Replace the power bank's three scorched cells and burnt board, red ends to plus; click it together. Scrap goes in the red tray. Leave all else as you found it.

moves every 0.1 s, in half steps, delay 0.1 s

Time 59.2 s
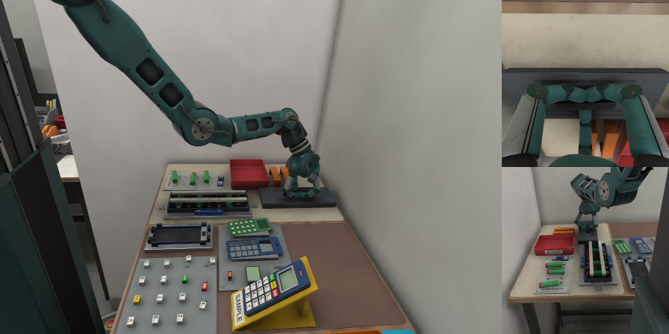C528 R544623437500600500409500541010t500492634i506504636m479512636e472557410

R500498503t500485502i518510501m497502501
Rt500483501i518511501m495503501
R499496504t500491500i509505501m497502501
R500486503t500495500i503502500
R501472501i499499500
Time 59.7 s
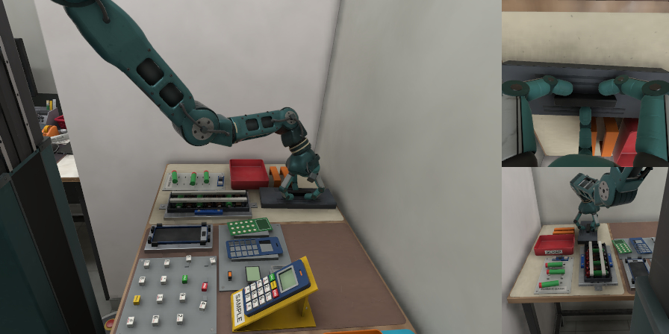C528 R544622437500600500409500541042t500471637i526515636m475514637e472557410

R500464500t500501500
R499466499
R500480500
R500492500
hold
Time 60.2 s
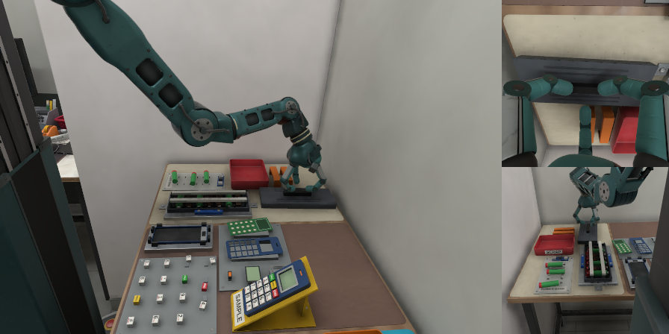C528 R544615437500600500409500541040t500472637i524514636m475514637e471558410

hold
R499488499t500502500i498499501m502499500
R491478498t500502499i497498499m504498498
R470476492t500502500i499499500m502499500
R447482485503500500500t500503499i496498498m504497498
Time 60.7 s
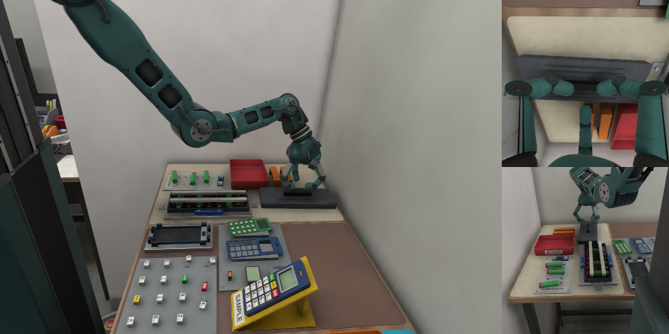C528 R541612437500600500409500541035t500473636i522513636m478513636e469559409

R422490479t500500501i500500501m500500501
R407496476504500501500
R399500472504500501500t500499500m498501501
R399502472504500501500
R401502473503500503500
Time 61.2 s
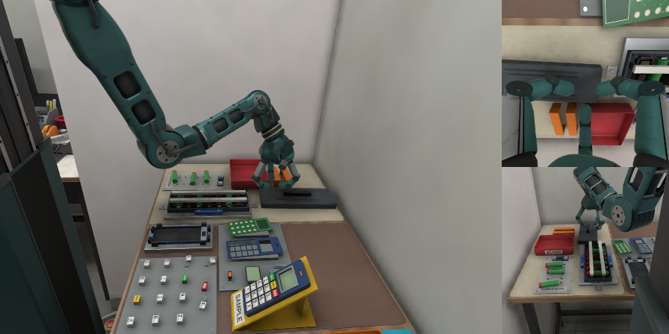C528 R515611430500600504409499541035t500474636i522513637m477513637e449570399

R401502473503500503500
R399502472504500501500
R401500470504500501500
R402500472503500503500
R405502474503500503500
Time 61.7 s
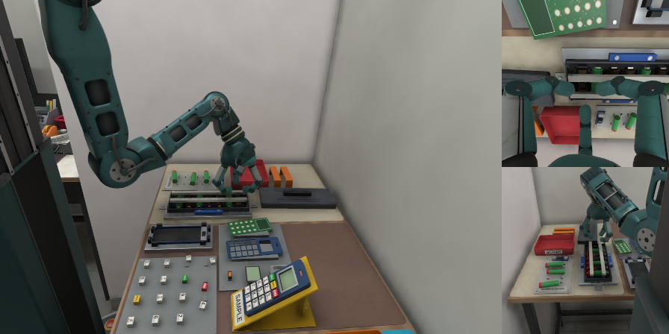C528 R491610423500600508409497541035t500474636i522513637m477513637e429574384

R419512479503500503500
R440520484503500503500
R467528492
R487528496
R499520499
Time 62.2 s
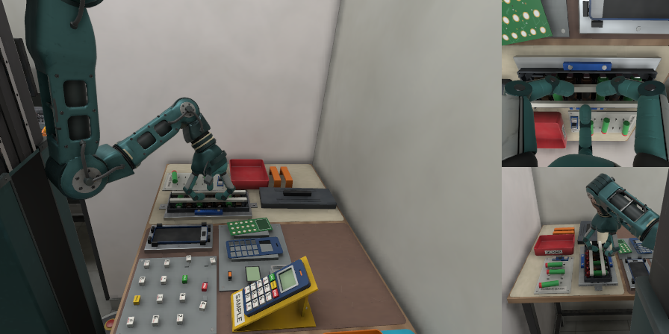C528 R478616420499600509409495540035t500474636i522513637m477513637e419573374

hold
hold
hold
R500508500
R500514500
R500516500
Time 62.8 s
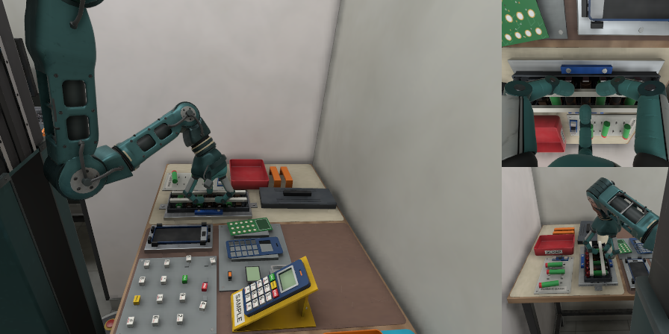C528 R478618420499600509409495541035t500474636i522513637m477513637e419573374

R500514500
hold
hold
hold
R500504497t500505501i495497500m504498501
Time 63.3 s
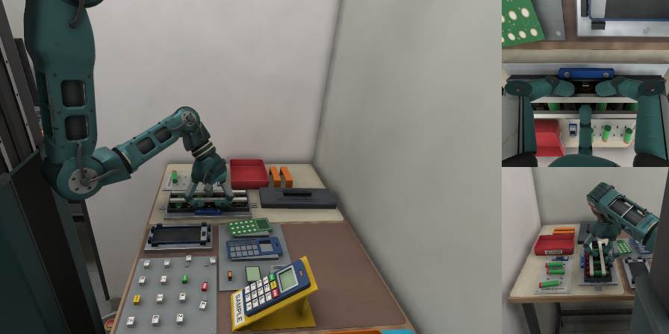C528 R478620420499600510409495540035t500474636i522513637m478513636e419573373

hold
Rt500505500
R500502497t500504499i495497499m504498500
Rt500503500i495497500m504498500
Rt500503500m504497500
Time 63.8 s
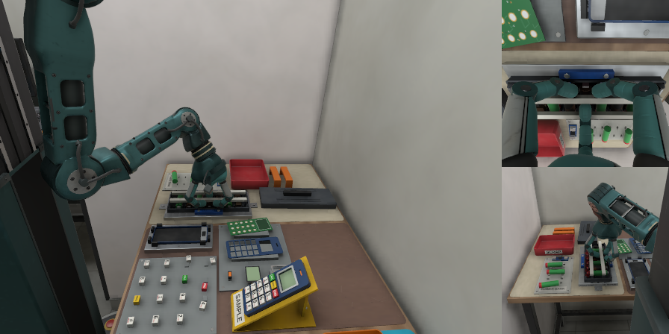C528 R478620419499600510409495540021t500481636i515508637m482510637e418573373

Rt500503500i496498500m500500499
Rt500504500i495497500m499500500
Rt500504500
Rt500504500i495497500
Rt500504500i499500500
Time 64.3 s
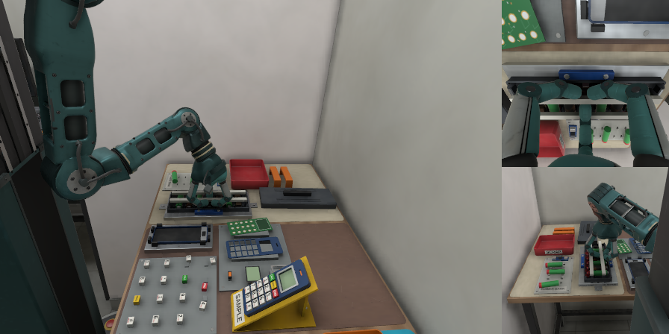C528 R478620419499600510409495541014t500486637i510506637m482511637e418573373

Rt500504500
Rt500504500
Rt500505500
Rt500502498i496498497m503498498
Rt500502497i495497496m506497496
Rt500502497i494497496m507496496
Rt500503498
